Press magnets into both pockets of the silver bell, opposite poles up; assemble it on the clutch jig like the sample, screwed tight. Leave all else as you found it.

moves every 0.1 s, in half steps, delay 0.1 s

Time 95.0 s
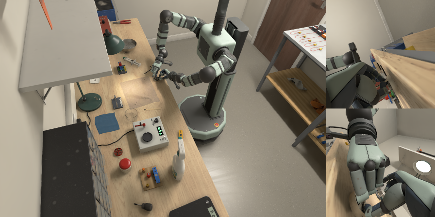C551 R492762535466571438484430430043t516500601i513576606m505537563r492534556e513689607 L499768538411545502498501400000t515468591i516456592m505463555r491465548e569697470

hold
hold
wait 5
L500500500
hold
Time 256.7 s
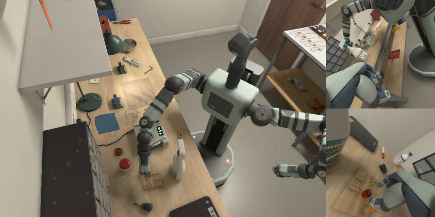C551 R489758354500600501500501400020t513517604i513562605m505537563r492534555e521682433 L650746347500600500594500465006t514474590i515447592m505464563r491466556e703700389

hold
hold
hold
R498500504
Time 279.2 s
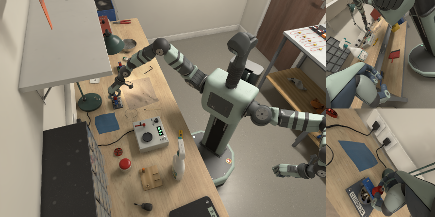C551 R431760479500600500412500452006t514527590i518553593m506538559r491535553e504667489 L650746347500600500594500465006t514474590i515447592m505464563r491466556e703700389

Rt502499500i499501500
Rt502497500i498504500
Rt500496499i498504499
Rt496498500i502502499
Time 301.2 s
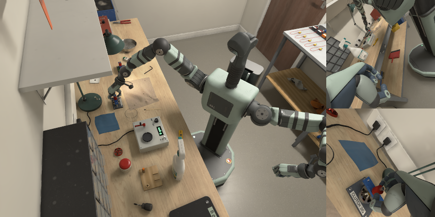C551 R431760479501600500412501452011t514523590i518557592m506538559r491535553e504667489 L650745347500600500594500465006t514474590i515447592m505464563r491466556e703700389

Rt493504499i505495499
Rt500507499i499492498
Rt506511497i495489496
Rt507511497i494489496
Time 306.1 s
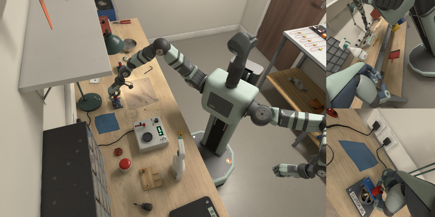C551 R431760479500600500412500452004t510527590i521551593m506538559r491535553e504667489 L650746347500600500594500465006t514474590i515447592m505464563r491466556e703700389

Rt507509495i497490494
Ri498490495
Rt502499499i497500499
Rt501498500i499502500
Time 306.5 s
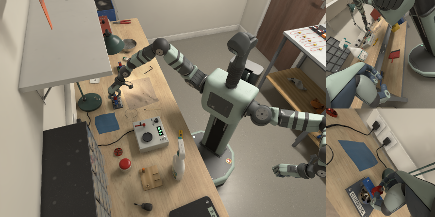C551 R431760479500600500412500452006t517526590i515552593m506538559r491535553e504667489 L650745347500600500594500465006t514474590i515447592m505464563r491466556e703700389

Rt501497500i500504500
Rt499497500
Rt494498500i505501499
Rt489500500i510499499
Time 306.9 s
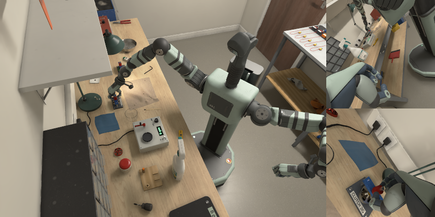C551 R431760479501600500412501452010t518524590i515556592m506538559r491535553e504667489 L650745347500600500594500465006t514474590i515447592m505464563r491466556e703700389

Rt487502500i511497500
Rt492504500i507496500
Rt499507499i500493499
Rt505510498i495490497
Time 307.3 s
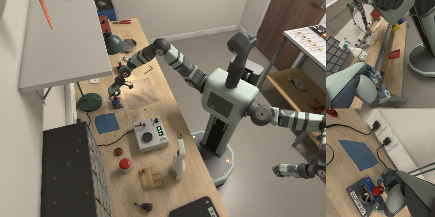C551 R431760479501600500412500452008t505525590i526554592m506538559r491535553e504667489 L650745347500600500594500465006t514474590i515447592m505464563r491466556e703700389

Rt507511497i494489496
Rt507507498
hold
Rt508506497i494492495
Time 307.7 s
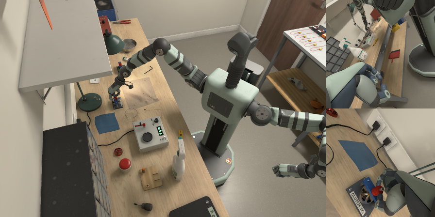C551 R431760479500600500412500452002t507529590i525550592m506538559r491535553e504667489 L650746347500600500594500465006t514474590i515447592m505464563r491466556e703700389

Rt508507496
Rt508507495i493492494
Rt508508495
Rt507509495i495490494
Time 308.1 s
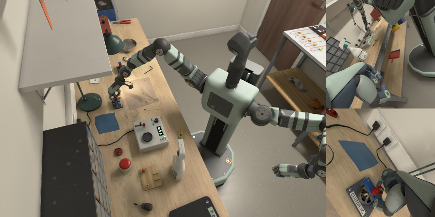C551 R431760479500600500412500452005t511527591i521552593m506538559r491535553e504667489 L650746347500600500594500465006t514474590i515447592m505464563r491466556e703700389

Ri498490495
Rt504510496
Rt501498500i500501500
Rt502497500i500504500
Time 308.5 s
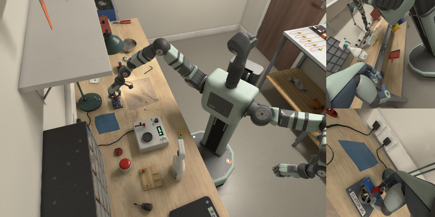C551 R431760479500600500412500452006t516526590i515553592m506538559r491535553e504667489 L650746347500600500594500465006t514474590i515447592m505464563r491466556e703700389

Rt500496500
Rt496498499i503502499
Rt491500500i508500500
Rt488502500i511497500
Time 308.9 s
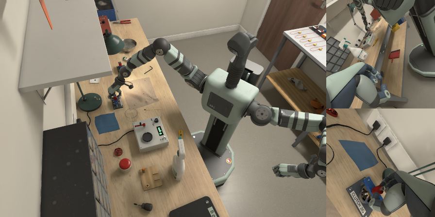C551 R431760479501600500412501452011t518524590i515556592m506538559r491535553e504667489 L650745347500600500594500465006t514474590i515447592m505464563r491466556e703700389

Rt489503500i508496500
Rt496505500i503494499
Rt503508498i497491497
Rt507511497i494489496
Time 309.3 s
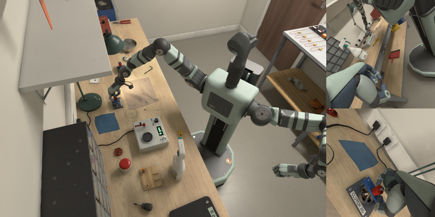C551 R431760479501600500412500452006t505526590i525552592m506538559r491535553e504667489 L650745347500600500594500465006t514474590i515447592m505464563r491466556e703700389

Rt507508498
Rt507507498
Rt508507497
Rt508507496i494492495
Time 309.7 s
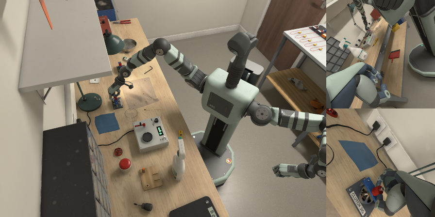C551 R431760479500600500412500452002t507529591i524550593m506538559r491535553e504667489 L650746347500600500594500465006t514474590i515447592m505464563r491466556e703700389

Rt508507495i494492494
Rt508508495i494491494
Rt507509495
Rt506509495i496490494
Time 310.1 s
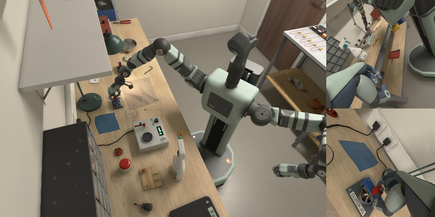C551 R431760479500600500412500452005t512527591i520552593m506538559r491535553e504667489 L650746347500600500594500465006t514474590i515447592m505464563r491466556e703700389

Rt505510495i498490495
Rt502499500i498500500
Rt501498500i500503500
Rt501496500i500504500
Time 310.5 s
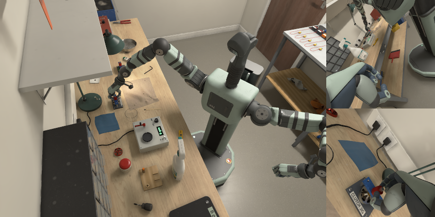C551 R431760479500600500412500452006t518526590i515553592m506538559r491535553e504667489 L650746347500600500594500465006t514474590i515447592m505464563r491466556e703700389

Rt498497499i501503499
Rt493499500i506501500
Rt488501500i510498500
Rt487503500i510496500
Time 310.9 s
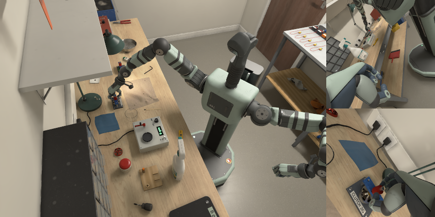C551 R431760479501600500412501452011t516523590i516557592m506538559r491535553e504667489 L650745347500600500594500465006t514474590i515447592m505464563r491466556e703700389

Rt493504500i505495499
Rt500507499i499492498
Rt506510497i495489496
Rt507510497i494489496
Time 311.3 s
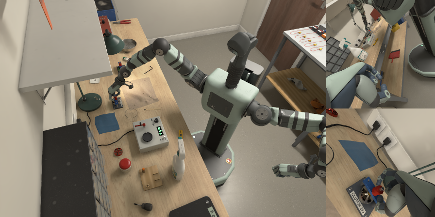C551 R431760479501600500412500452006t504526590i525552592m506538559r491535553e504667489 L650745347500600500594500465006t514474590i515447592m505464563r491466556e703700389

Rt507507498i495492496
Rt507507497
Rt508507497i494492495
Rt508507496
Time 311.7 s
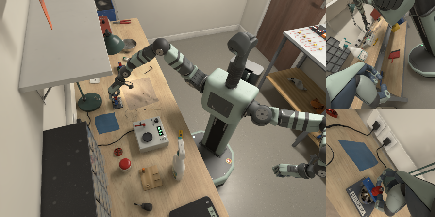C551 R431760479500600500412500452002t507529591i524550593m506538559r491535553e504667489 L650746347500600500594500465006t514474590i515447592m505464563r491466556e703700389

Rt508508495i494492494
Rt508508495i495491494
Rt507509495
Rt506509495i499489495
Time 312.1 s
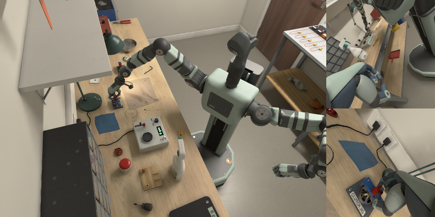C551 R431760479500600500412500452006t513527590i518553593m506538559r491535553e504667489 L650746347500600500594500465006t514474590i515447592m505464563r491466556e703700389

R502500502
Rt501498500i499501500
Rt501497500i499504500
Rt500496500
